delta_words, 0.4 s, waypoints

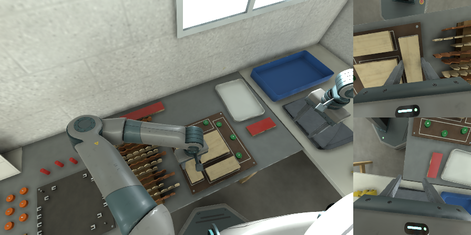R 512 689 378, 0 100 -1, -40 1 92, 74. L 38 837 275, -1 100 0, -92 -1 -40, 57. Base. Camera 880, -2 85 53, 100 3 0

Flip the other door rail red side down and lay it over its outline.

R left 59 down 72 away 70 tipaway 0 L up 4 near 1 tipaway 0 open 15 B500500500
